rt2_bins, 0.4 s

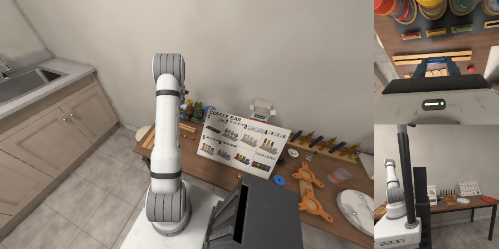R 288 -549 100, 1 -6 -100, -100 2 -1, 49. Base. Head -66 47. Camera -44 78 757, 28 -62 -73, -91 -41 0

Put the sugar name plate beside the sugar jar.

0 56 101 130 128 128 131 165 128 128 128 128 128
